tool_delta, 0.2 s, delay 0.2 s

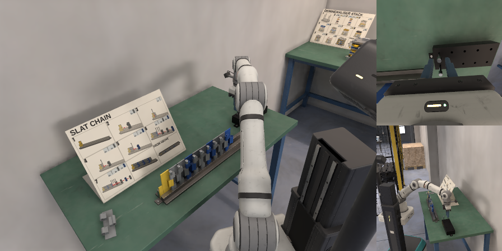R 210 686 1097, 0 100 0, 73 0 68, 30. Base. Camera 782, -4 58 81, 100 6 0

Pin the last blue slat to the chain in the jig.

R500500503500500500500 B500500500
